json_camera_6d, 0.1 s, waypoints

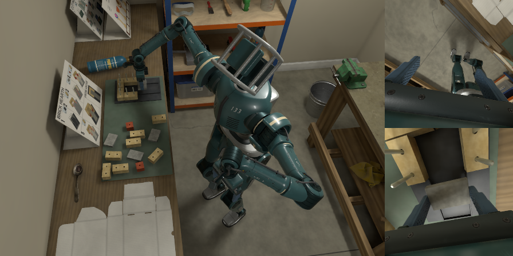R -304 -271 1940, -1 61 79, -12 -78 61, 77. L 123 220 1210, -2 59 80, -56 -67 48, 110. Base. Camera 1478, 2 -59 -80
{"right": {"position": [-0.304, -0.271, 1.940], "rotation": [-0.992, 0.090, -0.087, -0.124, -0.784, 0.608], "gripper": 0.077}, "left": {"position": [0.123, 0.220, 1.210], "rotation": [-0.829, 0.440, -0.345, -0.559, -0.674, 0.483], "gripper": 0.110}, "base": [0.000, 0.000, 0.000]}

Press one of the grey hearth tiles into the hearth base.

{"right": {"position": [-0.305, -0.263, 1.951], "rotation": [-0.992, 0.097, -0.077, -0.124, -0.739, 0.662], "gripper": 0.067}, "left": {"position": [0.123, 0.220, 1.210], "rotation": [-0.829, 0.440, -0.345, -0.559, -0.675, 0.483], "gripper": 0.110}, "base": [0.000, 0.000, 0.000]}
